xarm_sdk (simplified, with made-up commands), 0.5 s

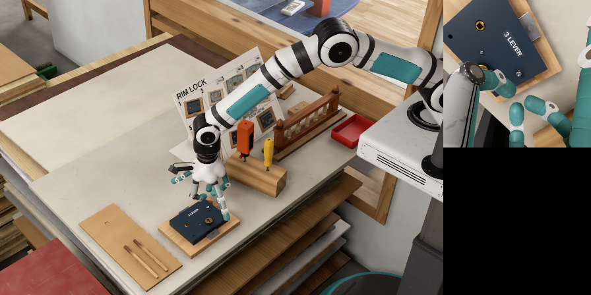R 460 512 99, 0 0 -100, 2 -100 0, 16, tips 0 -16 133, 110 -36 131, 10 14 132, -10 13 132, -113 -36 129. Base. Camera -427 1341 1303, 54 -54 -64, -71 -71 0
arm.set_servo_cartesian([460.3, 511.9, 99.3, -179.8, 0.0, 0.9])
arm.set_gripper_position(88)
arm.move_thumb(0.0, -15.7, 132.7)
arm.move_index(110.4, -35.6, 131.5)
arm.move_middle(9.9, 13.6, 132.3)
arm.move_ring(-9.8, 12.7, 132.4)
arm.move_little(-112.8, -36.5, 129.0)
base.move(0.0, 0.0, 0.0)

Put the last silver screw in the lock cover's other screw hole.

arm.set_servo_cartesian([478.2, 440.7, 208.6, -180.1, 0.0, -6.7])
arm.set_gripper_position(87)
arm.move_thumb(0.0, -15.5, 132.3)
arm.move_index(114.3, -37.1, 127.3)
arm.move_middle(9.9, 13.9, 133.0)
arm.move_ring(-9.8, 12.3, 132.5)
arm.move_little(-112.4, -36.3, 129.4)
base.move(0.0, 0.1, 0.0)
